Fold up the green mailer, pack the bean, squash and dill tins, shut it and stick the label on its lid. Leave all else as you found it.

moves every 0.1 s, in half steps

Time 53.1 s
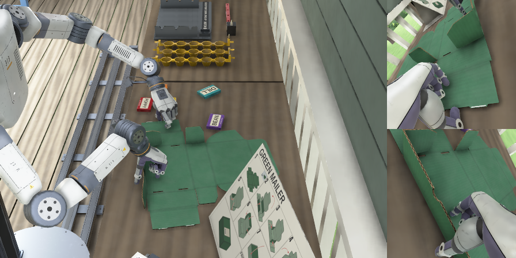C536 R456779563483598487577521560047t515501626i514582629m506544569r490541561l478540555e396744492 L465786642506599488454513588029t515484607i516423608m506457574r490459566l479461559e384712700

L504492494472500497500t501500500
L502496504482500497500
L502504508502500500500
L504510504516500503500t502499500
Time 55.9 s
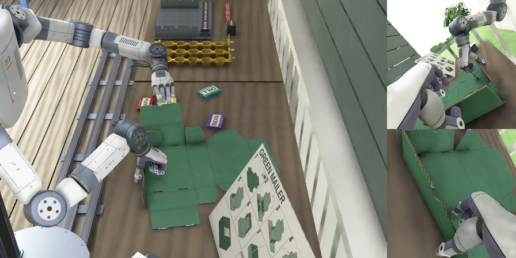C536 R456779563483598487577521560047t515501626i514582629m506544569r490541561l478540555e396744492 L464753621507584447489554583028t517483607i516423608m506457574r490459566l479461559e386716696

L514478417518500503500e541478488
L514486415518500503500t499500500
L514494415516500503500
L514502421514500503500
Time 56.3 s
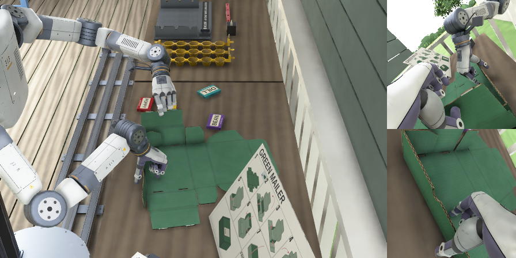C536 R457779563483598487577521560047t515501626i514581629m506544569r490541561l478540555e396744492 L466750604505590458488543590028t516483607i516423608m506457574r490459566l479461559e396713692

L513510433
L512514445498498500500
L512524450494498500500e515516473
L510532454
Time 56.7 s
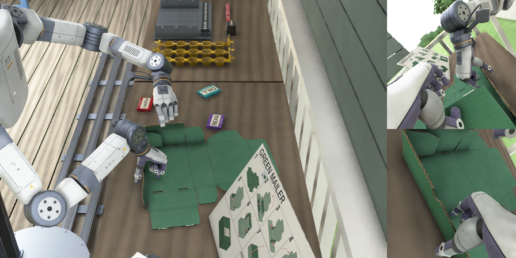C536 R456779563483598487577522560047t515501626i514581629m506544569r490541561l478540555e396744492 L467753592506590458488543590029t516484607i516423608m506457574r490459566l479461559e401715685

L510540458498500500500
L510548466
L509550476500500500500
L507550484504500500500t499499499
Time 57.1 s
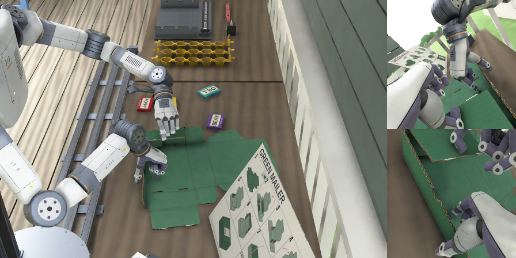C536 R456779563483598487577521560047t515501626i514581629m506544569r490541561l478540555e396744492 L468762586506590458488543590028t516483607i516423608m506457574r490459566l479461559e403719679

L506544492506500500500
L506538494508500502500
L506524498
hold
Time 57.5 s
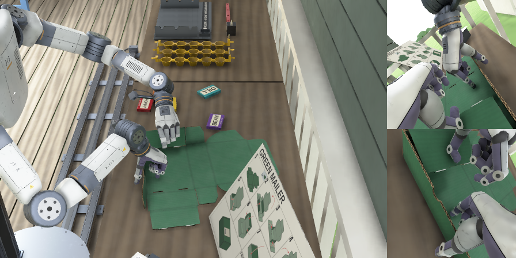C536 R456779563483598487577521560047t515501626i514582629m506544569r490541561l478540555e396744492 L468767585505592462487539591027t515482606i516423608m506457574r490459566l479461559e404721676

hold
Lt501501500
L504504502500500500500
L503486514506500500500t501502500
L503466526514500503500e511454529
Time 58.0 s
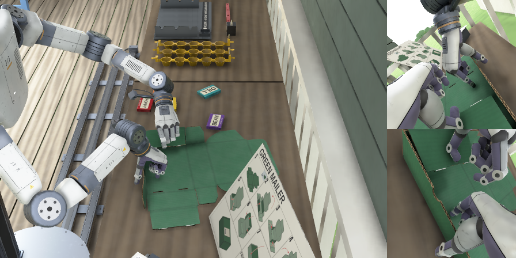C536 R457779563483598487577521560046t515501626i514581629m506544569r490541561l478540555e396744492 L468766586505593464488536592027t516482606i516423608m506457574r490459566l479461559e404719678

L503450532520496505500t501502500
L501446528524490507500
L499438518528478511500t500501500
L496436510529466513500
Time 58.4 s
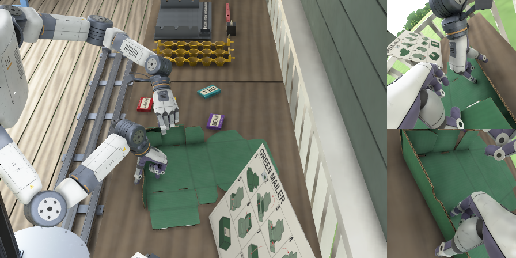C536 R457779563483598487577521560046t515501626i514581629m506544569r490541561l478540555e396744492 L467755592503598480479520596028t516484607i516423608m506457574r490459566l479461559e408705684

L490448506527456515500
R496528494 L484468503523450517500
R496506494 L478482499521444517500t500499500
R496480496 L474488497519440517500
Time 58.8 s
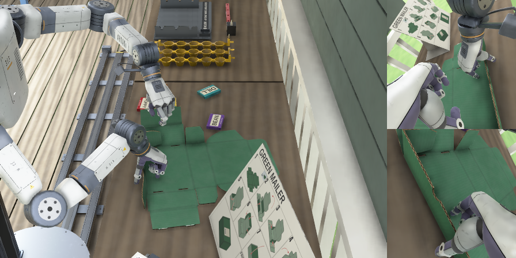C536 R456779562482597486577523560048t515501626i514585628m506544570r490541561l478540555e396744492 L463746594496600499446499584028t516484607i516423608m506457574r490459566l479461559e411694686

R500446498t501502500i501505499m500500499 L472488497519438517500
R502416498t501503500i501499499 L468486499519438517500e525474473
R496412492502496500500t500504501i500498500m500500498r500500499l500500499 L466486498521440517500
R495420480510490496500t500491498i500513497m500500505r500499505l500499504 L470488499519444517500
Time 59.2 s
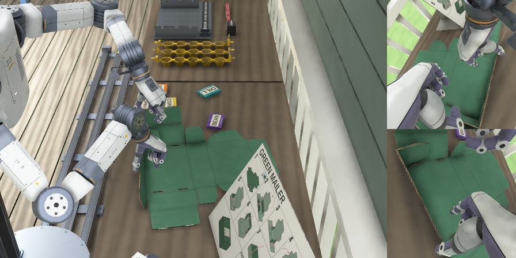C536 R456767562480597485576525560046t515504626i515585628m506544569r490541561l478540555e401740492 L457744594484598507419483556028t516483607i516423608m506457574r490459566l479461559e415688681

R494436450524478491500t500498499i500510498m500500505r500499504 L482494499512464511500
R493448430535468488500t500508500i500501500m500500502r500500501l501500501
R492470446524476491500t500520501i500486501m500500497r500500497l501501497 L498500498502498502500
R497488478510490496500t500492499i500510498m500500502r500500501l501500501
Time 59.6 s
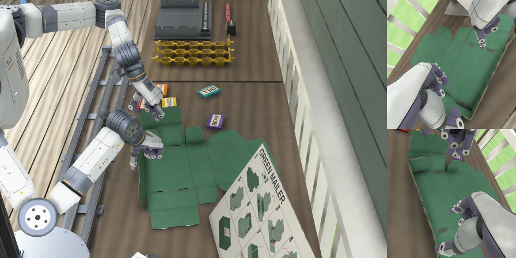C536 R455753551489599500565507576041t515509626i515585628m506544571r490540563l479540557e394737478 L453742594476597510410474536028t516483607i516423608m506457574r490459566l479461559e418687678

R500500500l500500502
Ri500516497r500500502l500500502
Rr500500501l500500501
hold
